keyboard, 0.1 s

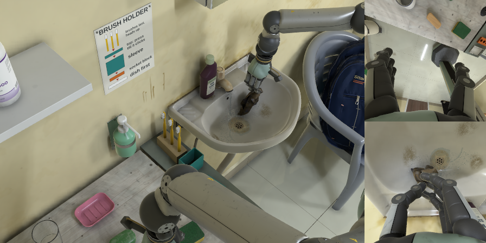R 299 1120 1168, -5 100 5, -71 0 -71, 0, tips 0 -6 145, 23 0 145, 0 10 150, -23 -4 145. L -30 921 383, 0 100 0, 53 0 85, 126, tips 0 76 145, 23 -74 147, 0 -74 147, -23 -74 147. Base. Camera 1259, 1 75 66, 100 -1 0

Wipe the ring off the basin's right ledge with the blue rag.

R> d3 f6 s4
